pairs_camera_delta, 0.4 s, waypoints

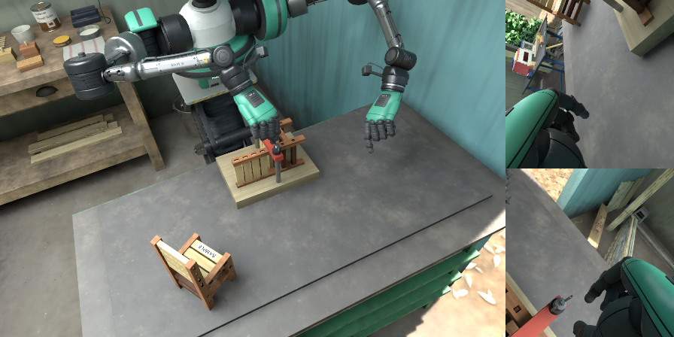R 36 -83 887, 10 67 73, 67 49 -55, 14, tips 15 27 124, 15 67 125, 6 43 73, -9 40 65, -21 40 59. L 365 -80 978, 32 82 48, 77 -52 38, 55, tips 15 0 125, 15 -94 126, 6 -44 74, -10 -41 66, -21 -39 59. Base. Camera 843, -9 -67 -74

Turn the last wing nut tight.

R: position x=-106 y=+25 z=-28 rotation rx=+0.9 ry=+7.2 rz=+7.7 grip=+1 thumb thumb_x=+0 thumb_y=+0 thumb_z=+0 index index_x=+0 index_y=-1 index_z=+1 middle middle_x=+0 middle_y=+0 middle_z=+1 ring ring_x=+0 ring_y=+0 ring_z=+0 little little_x=+0 little_y=+0 little_z=+0 | L: position x=-1 y=+0 z=-1 rotation rx=+0.0 ry=+0.1 rz=-0.1 grip=+1 index index_x=+0 index_y=+1 index_z=+0 middle middle_x=+0 middle_y=+0 middle_z=+0 ring ring_x=+0 ring_y=+0 ring_z=-1 little little_x=+0 little_y=+0 little_z=+0 | base forward=+0 left=+0 turn_left=+0.0
